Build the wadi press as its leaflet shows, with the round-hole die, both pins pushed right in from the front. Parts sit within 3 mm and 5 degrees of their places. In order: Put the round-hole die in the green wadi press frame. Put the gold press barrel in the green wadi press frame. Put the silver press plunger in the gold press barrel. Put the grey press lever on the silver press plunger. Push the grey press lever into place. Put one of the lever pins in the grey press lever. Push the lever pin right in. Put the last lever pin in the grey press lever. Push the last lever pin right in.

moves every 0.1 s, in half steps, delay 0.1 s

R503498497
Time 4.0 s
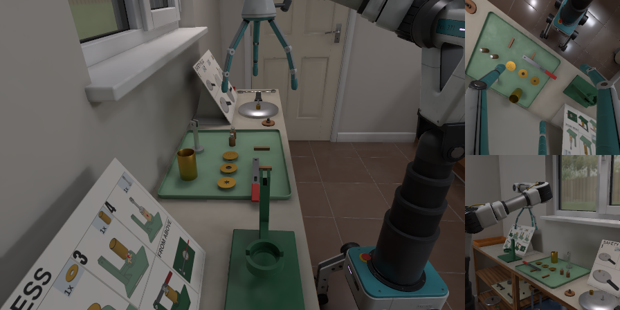C530 R516550434500600500500500400175t500404700i583548700m417548700e555489517

B501503500
B502512500
B504525500
B506538500
B508548500
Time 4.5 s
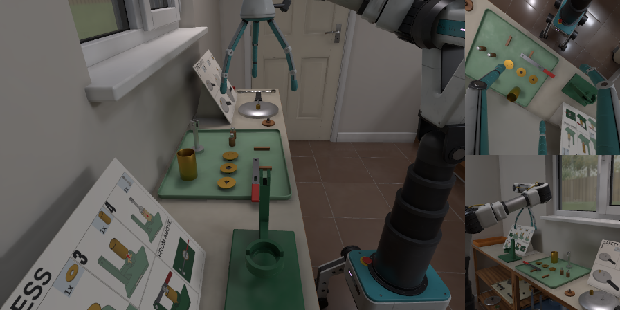C530 R515550430500600499500499400175t500404700i583548700m417548700e553489511

B510556500
B511561500
B511563500
B511563501
B511560501
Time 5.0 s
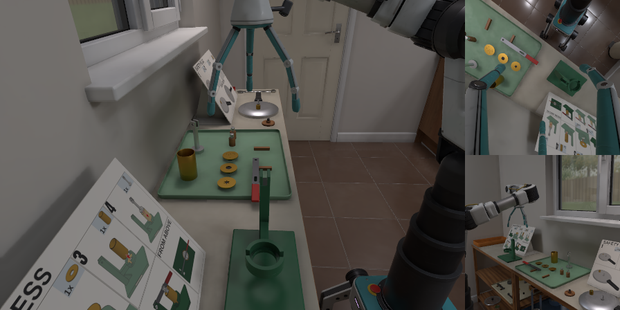C530 R510550395500600500500500400175t500404700i583548700m417548700e548489480

B510556500
B508549500
B507539500
B505528500
B503516500
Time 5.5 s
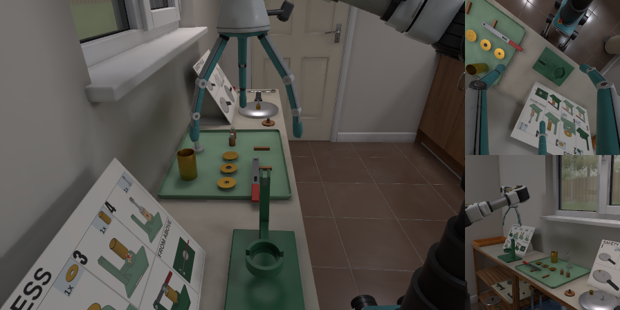C530 R505550369500600500500500400175t500404700i583548700m417548700e544489454

hold
hold
hold
hold
hold
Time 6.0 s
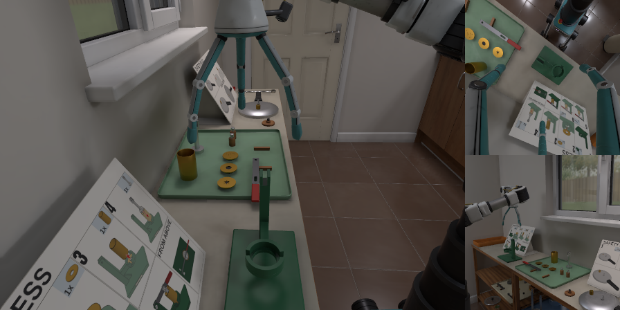C530 R505550369500600500500500400175t500404700i583548700m417548700e543489451

hold
hold
hold
hold
hold
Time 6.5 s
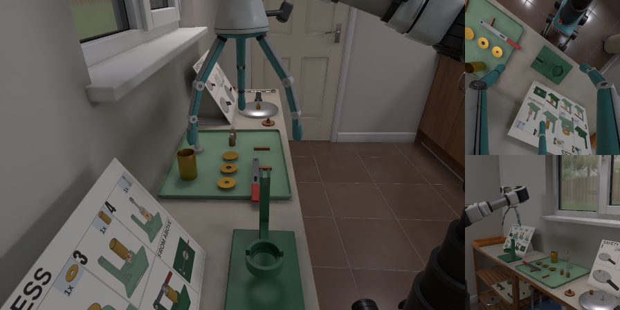C530 R505550367500600500500500400175t500404700i583548700m417548700e543489450

hold
R503500497
Re500498503
Re500494503
Re500490503
Re500488503
Re500484506
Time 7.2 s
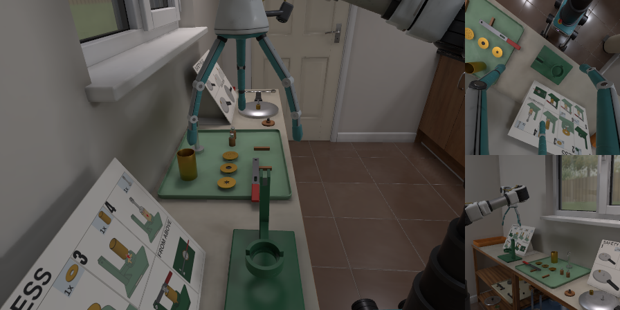C530 R505550367500600500500500400175t500404700i583548700m417548700e543488450

R501500499e500482506
Re500480506
Re498480504
Re498476504
Re498474504
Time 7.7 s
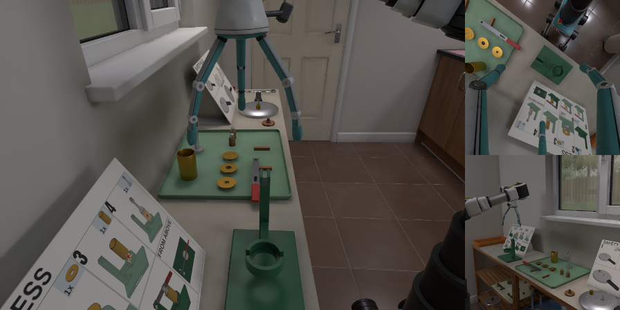C530 R505550367500600500500500400175t500404700i583548700m417548700e543483450

Re498476504
Re498478504
Re498480504
Re497480503
Re497480505
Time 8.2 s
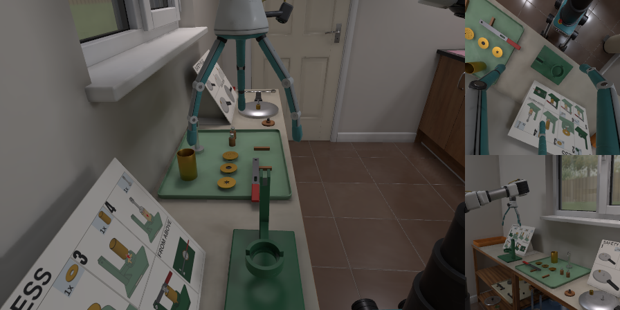C530 R505550367500600500500500400175t500404700i583548700m417548700e543478451

Re496476504
Re496474504
Re497474503
R503498497e497478503
Re497480503
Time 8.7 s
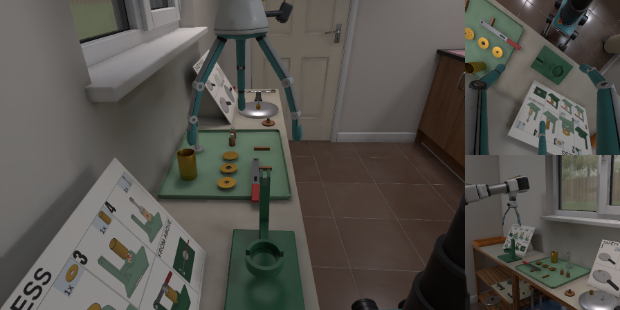C530 R505550367500600500500500400175t500404700i583548700m417548700e542472451

R503496497e497484503
Re499484501
hold
Re500494503
hold
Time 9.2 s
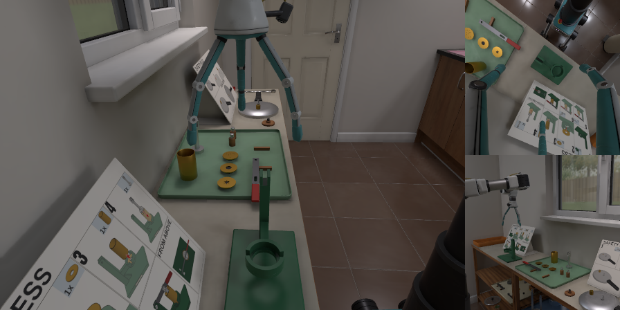C530 R505550367500600500500500400175t500404700i583548700m417548700e541468451

hold
hold
hold
hold
R501490504500502500500t500505500i495497500m505497500
R501486513500504500500t500511500i491495500m509495500
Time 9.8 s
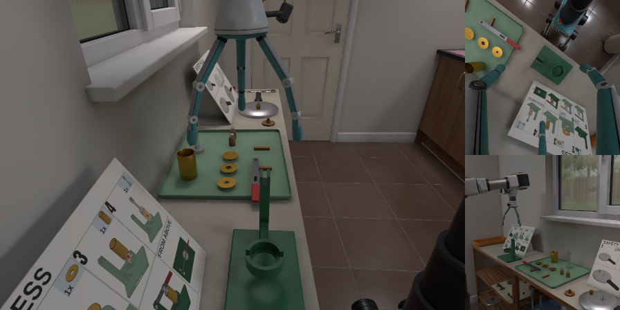C530 R505550367500600500500500400175t500404700i583548700m417548700e541468451

R498494534501508501500t500512500i490494500m510494500
R497510556501512501500t500511500i491495500m509495500
R494532578503516500500t500511500i490495500m510495500
R493548592503518500500t500511500i490495500m510495500
R492560596501518501500t500511500i491495500m509494500e533530567
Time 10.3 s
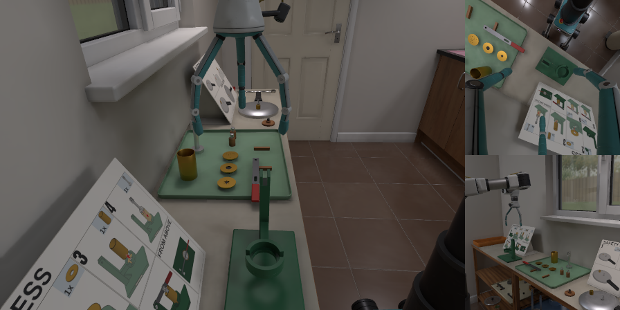C530 R504551376500600500494500400146t500421700i569540700m431540700e544469458

R493566595501518501500t500511500i491494500m509494500e537530569
R495570593501518501500t500511500i491494500m509494500e535534560
R493570592503516503500t500511500i490494500m510495500e536538559
R493572592503516503500t500511500i490494500m510495500e535534552
R492572590503516503500t500511500i490494500m510494500
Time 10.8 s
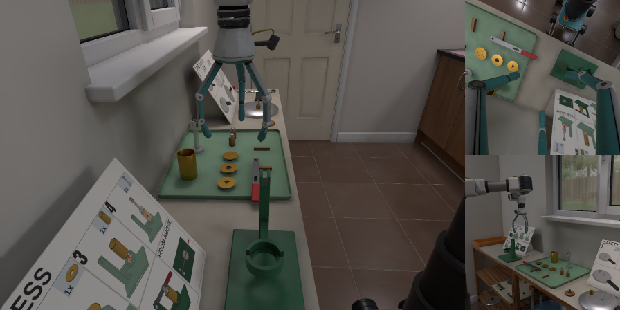C530 R502566397499600501480501402110t500439700i554531700m446531700e551476472

R493574589501516501500t500511500i490494500m510494500
R493574589501516501500t500504500i495497500m505497500
R493576589501514501500t500518497i477487496m523487496
R494578586503514503500t500503500i497499500m503498500
R494578586503514503500t500513498i484491497m516491497
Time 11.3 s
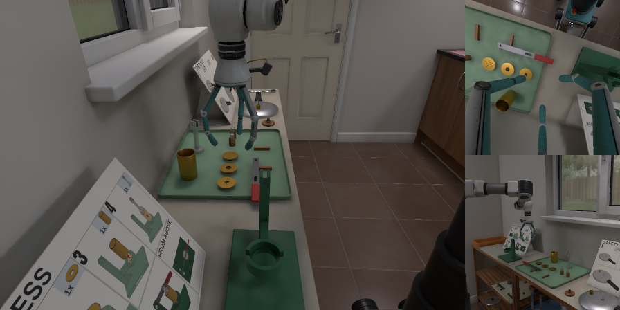C530 R499584419499600503468502405062t500460698i532518698m468518698e560485483

R494580586503516503500t500493502i509505502m491505502e527530524
R494580583501516501500t500495501
R494582583501514501500t500492501
R494584580501514501500
R494586578503514503500
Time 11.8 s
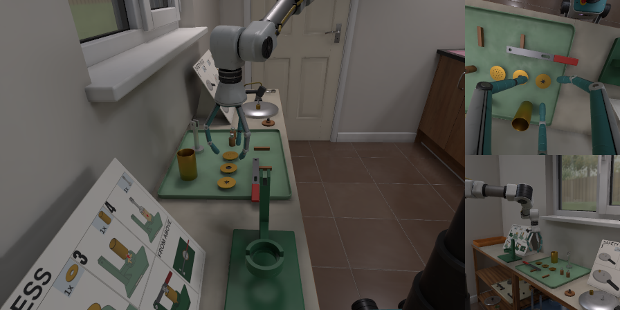C530 R498600436498600504459503409075t500456700i538522700m462522700e564490486

R496582568503512503500
R498576555503510503500
R498558537e500524494
R500540518500504503500
R500520506
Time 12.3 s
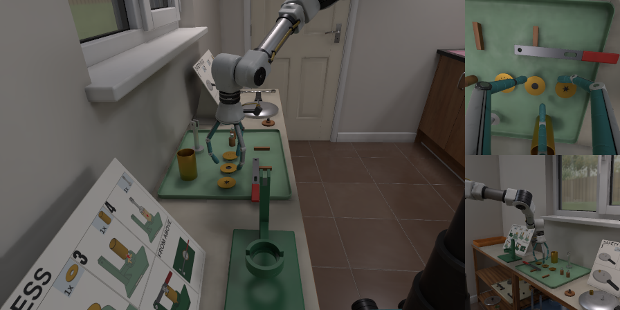C530 R496618451498600505451503413076t500455700i538522700m462522700e566498487

R501508499
hold
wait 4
R503496497
R504494496
hold
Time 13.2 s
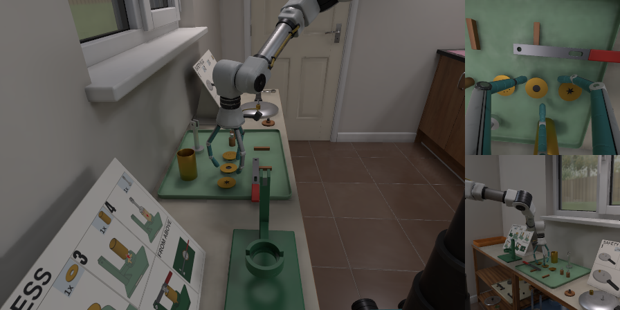C530 R496621451497600505450503413076t500455700i538522700m462522700e566499486

hold
hold
R501510499
R501524499501500499500
R501532499
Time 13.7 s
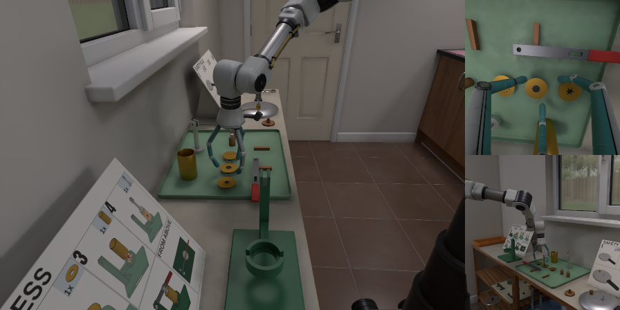C530 R496622451497600505450503413076t500455700i538522700m462522700e566499486

R501530499
R501520499
hold
R501502499
hold
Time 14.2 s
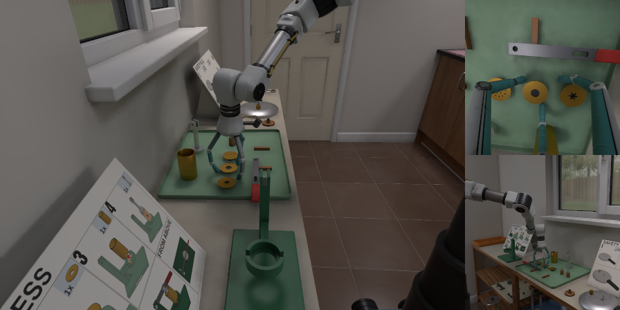C530 R496627451498600505450503413076t500455700i539522700m462522700e565502484

hold
Rt500503500i497499500m503499500
Rt500505500i495498500m505497500
Rt500505500
Rt500505500m505497500
Rt500505500i496498500
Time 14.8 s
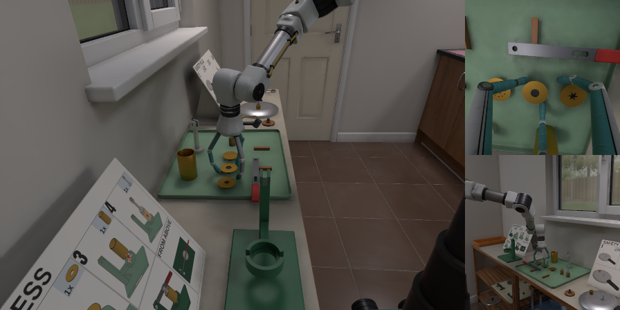C530 R496627451498600505450503413068t500460700i536521699m466520700e565502484

Rt500499500i496498500m501500500
Rt500502500i498499500m503497499
Rt500505499i497498499m507495498
Ri498499500m506495499
Rt500506499i497498500m505495499
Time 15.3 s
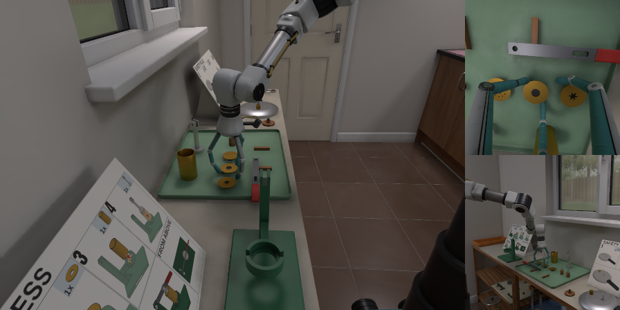C530 R496627452498600505450503413063t500461700i533519699m468520699e565503484

R503498497t500505499i499499500m504493499
hold
Rm504493499
hold
R503496497
R503482497i501501501m504493499
R501468499
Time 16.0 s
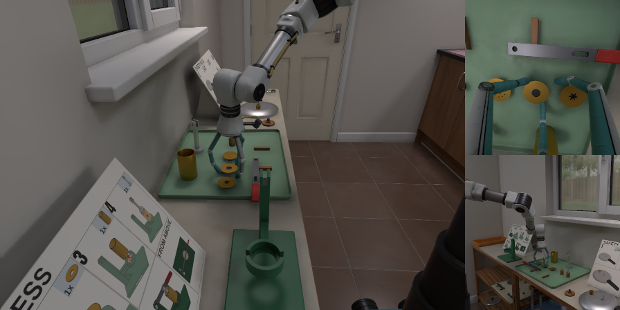C530 R496627451498600505450503413062t500462699i531518699m468520699e565503484

R501456499i498499500
R501456499
R500466497
R501478499
hold
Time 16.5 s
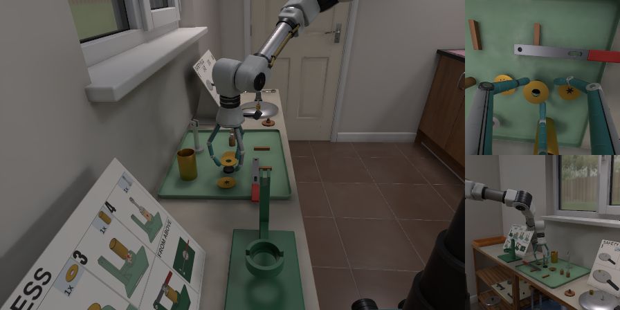C530 R496620451497600505450503413061t500462699i530517699m468519699e566499486

hold
hold
R492486491
R481476479500504500500
R462462451500508500500e464488468
R449454425500514500500e449484452
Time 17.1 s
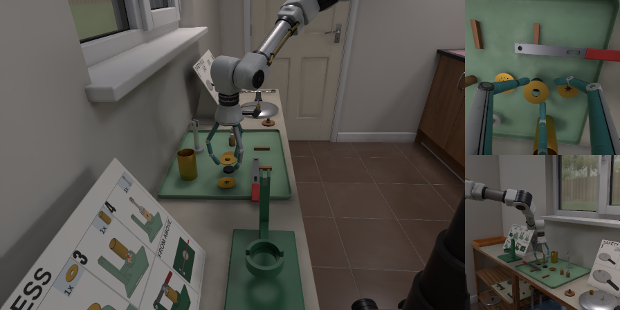C530 R495618451498600505450503414061t500462699i530517699m468519699e566498486

R445450396500516500500
R450450378500520500500
R464454366499520501500
R471456362499522501500
R484462359499522501500e448496423
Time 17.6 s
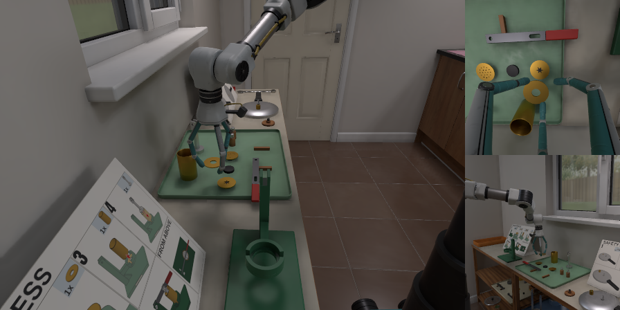C530 R484609429498600505439503420061t500462699i530517699m468519699e554496473

R493466357499522501500
R503468356500522500500
R513470355499522501500
R522472357499522501500e466500423
R532476359497522500500e470500425
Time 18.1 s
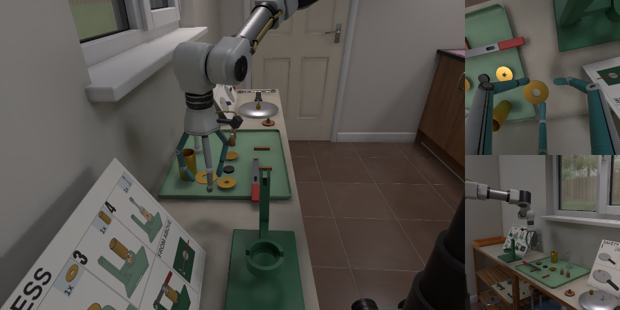C530 R482602399499600505427502432061t500462699i530517699m468519699e544496456

R542480361499520499500e473500422
R550484361499520499500e477506424
R560488366500520500500e482510425
R570490371499522501500e484514428
R582496379499522501500e489514437
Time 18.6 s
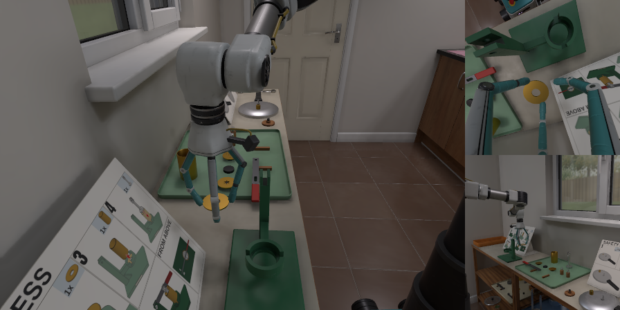C530 R491598369500600504417502444061t500462699i530517699m468519699e538496439

R591504389497520500500e493518444
R594516411499516499500
R586526434499512499500
R560532462
R534532484
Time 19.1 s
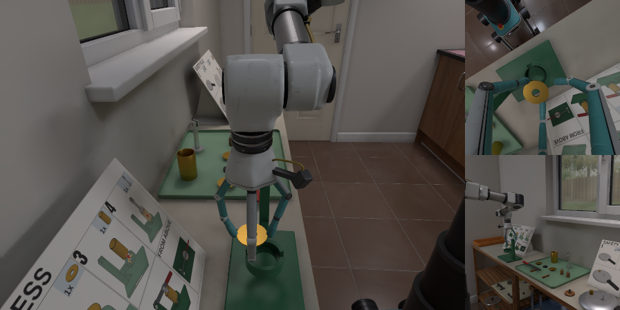C530 R511601346500600503410502457061t500462699i530517699m468519699e537502427

R512522495
R504512499
R501504499
hold
hold
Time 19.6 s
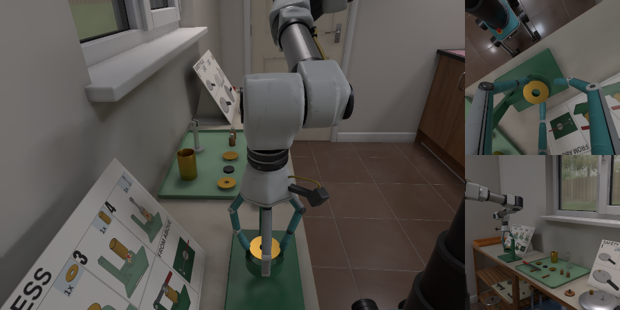C530 R513605344500600503410502457061t500462699i530517699m468519699e537504426

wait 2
R503506500501500501500
R503514503500500503500
R504520502
R503520500
R501520499
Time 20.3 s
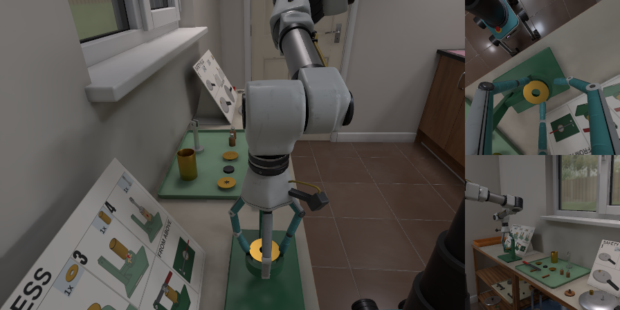C530 R513607345500600503410501457061t500462699i530517699m468519699e538505427

R501524499
R501524499
R501524499m506496499
hold
hold
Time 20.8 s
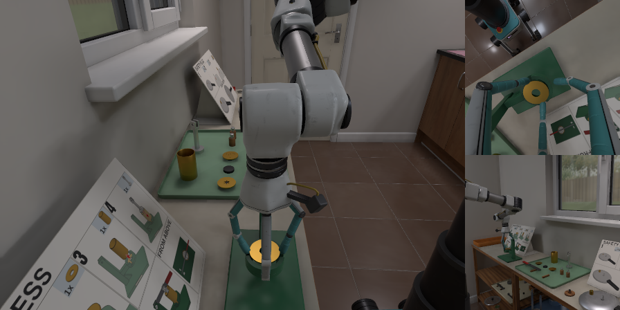C530 R513608345501600504410503457060t500462698i530517699m468520699e538506425

R501510499
R501500499e499494511
R501488499
R504480499
R503480497
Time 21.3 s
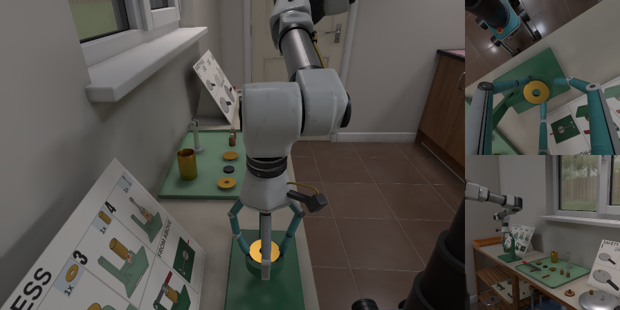C530 R513607345501600503410502457060t500462699i530517699m469521699e538505425

R503484497
hold
hold
hold
R503504500501500501500
R504510502
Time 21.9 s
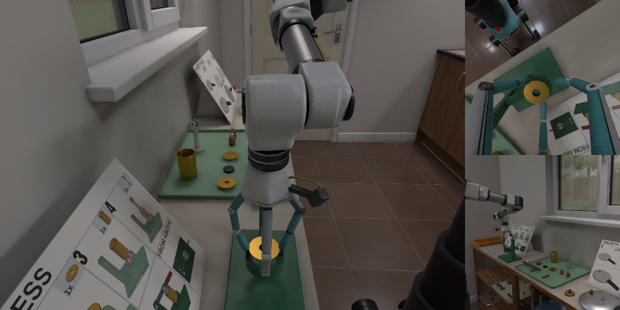C530 R513605345499600503410501457060t500462699i530517699m469521699e537504427

R504518502
R501520499
R501520499
R501522499
R501522499
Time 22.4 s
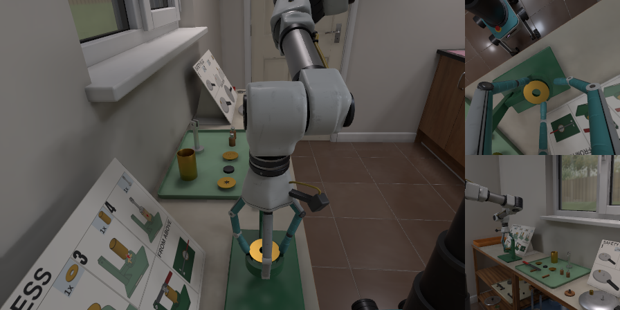C530 R513608345499600503410501457060t500462698i530517699m469521699e538505426

R501522499
R501522499
hold
hold
R501510499
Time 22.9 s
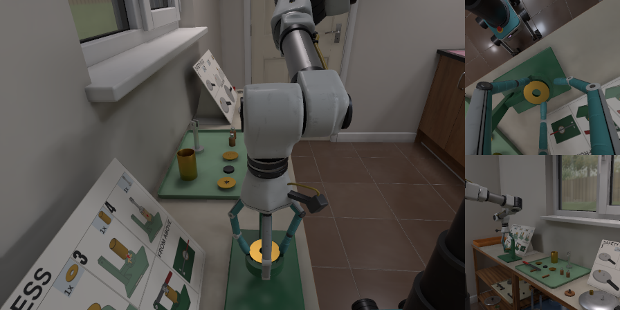C530 R513608345501600504410502457060t500462698i530517699m469521699e538505425

R501498499
R501486499
R503480497
R503478497
R504484499
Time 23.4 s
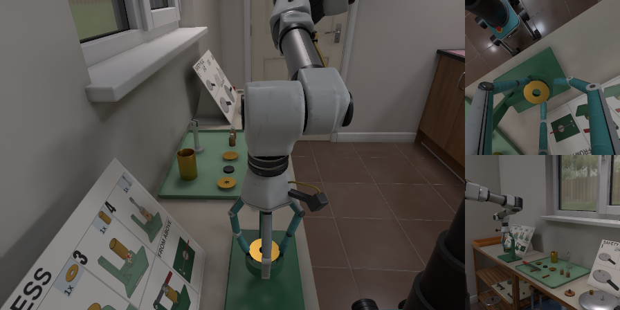C530 R513607345500600504410501457060t500462699i530517699m469521699e538505426

hold
hold
R501496499
hold
hold
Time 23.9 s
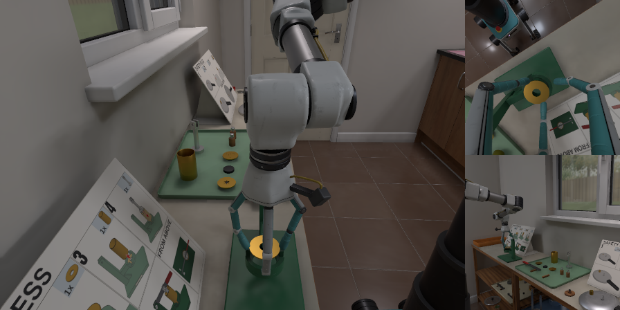C530 R513605345499600503410500457060t500462699i530517699m469521699e537504427

R501506499
R501514499
R503520497
R503522497e500508492
R503520497
R501522499
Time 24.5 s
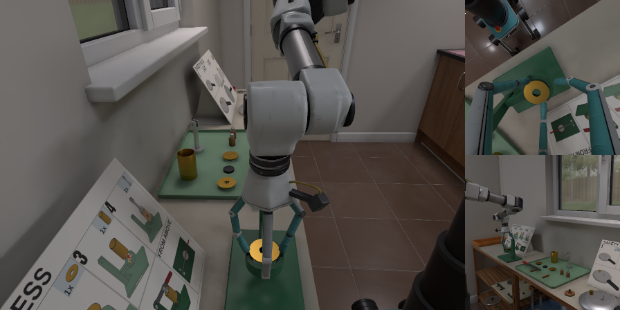C530 R513608345499600503410500457060t500462699i530517699m469521699e538505427

R501524499
hold
hold
hold
R501510499498502504500
